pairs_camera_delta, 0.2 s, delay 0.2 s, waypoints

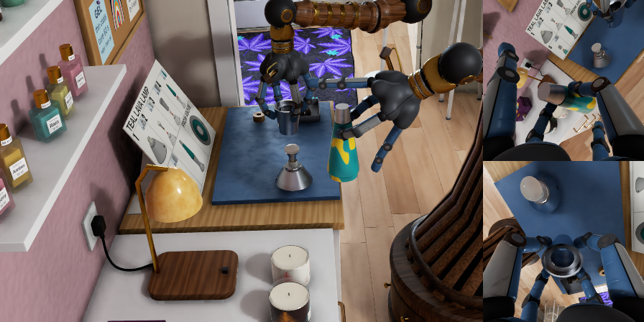R 127 -142 1788, 10 85 52, -34 -47 82, 66, tips 0 -44 178, 41 0 178, 0 41 178, -44 0 178. L 230 -79 1426, -72 40 57, 33 -53 79, 37, tips 0 26 178, 123 0 175, 0 -30 178, -123 0 175. Base. Camera 993, -10 -84 -53

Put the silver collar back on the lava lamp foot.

R: position x=-5 y=-6 z=-75 rotation rx=-0.2 ry=-1.5 rz=-0.9 grip=-14 thumb thumb_x=+0 thumb_y=+10 thumb_z=-3 index index_x=-14 index_y=+0 index_z=-5 middle middle_x=+0 middle_y=-14 middle_z=-5 ring ring_x=+14 ring_y=+0 ring_z=-4 | L: position x=+0 y=-1 z=-1 rotation rx=-0.2 ry=+0.5 rz=-0.4 grip=-15 thumb thumb_x=-1 thumb_y=-23 thumb_z=-13 index index_x=+6 index_y=+0 index_z=-5 middle middle_x=+3 middle_y=+34 middle_z=-20 ring ring_x=-6 ring_y=+0 ring_z=-5 | base forward=+0 left=+0 turn_left=+0.0
